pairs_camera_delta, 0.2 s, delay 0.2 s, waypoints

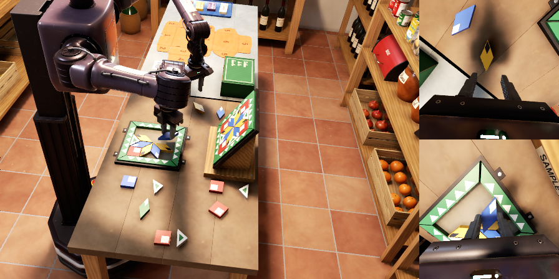R -162 -24 1515, -8 73 67, 77 48 -43, 33. L -67 -215 1693, -8 73 68, -82 33 -46, 50. Base. Camera 1073, 7 -74 -67

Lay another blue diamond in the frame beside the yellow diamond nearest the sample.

R: position x=-13 y=+5 z=+7 rotation rx=-0.8 ry=+7.6 rz=+7.0 grip=-6 | L: position x=+25 y=+48 z=+14 rotation rx=+1.7 ry=-17.0 rz=-16.3 | base forward=-1 left=+0 turn_left=+0.0
